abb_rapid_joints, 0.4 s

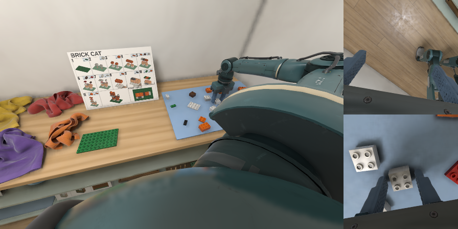R joints 76 101 -92 88 93 -74 14, 285 -624 28, 0 0 -100, -46 -89 1, 46. L joints 19 103 -6 108 106 -99 16, 336 469 225, 0 0 -100, 0 -100 0, 110. Torso joints 355. Base. Head -44 46. Camera 87 -56 464, 50 -48 -72, -69 -72 0
T_ROB_R: MoveAbsJ [75.7,101.3,-92.4,88.4,93.0,-73.9,14.3], vmax, fine, tool0;
T_ROB_R: g_MoveTo 45.6;
T_ROB_L: MoveAbsJ [19.2,103.2,-6.1,107.6,106.1,-98.9,15.9], vmax, fine, tool0;
T_ROB_L: g_MoveTo 110.0;
Set_torso [355.2];
Set_base [0.0,0.0,0.0];
Set_head [-43.9,46.2];

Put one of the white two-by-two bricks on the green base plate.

T_ROB_R: g_MoveTo 0.4;
Set_base [-0.2,-0.2,0.0];
Set_head [-43.8,46.2];
